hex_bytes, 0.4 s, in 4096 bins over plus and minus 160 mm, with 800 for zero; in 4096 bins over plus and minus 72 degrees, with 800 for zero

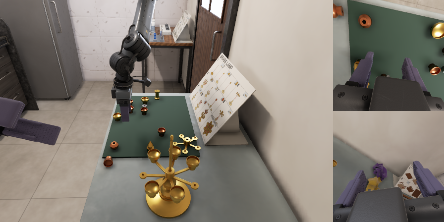R -167 167 212, 98 17 -10, 8 -79 -61, 94. L -146 470 690, 0 100 0, -6 0 100, 59. Base. Camera 597, 2 55 84, 100 -3 0

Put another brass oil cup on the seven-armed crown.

8008008008008008000009BCC30918800800800607800800800
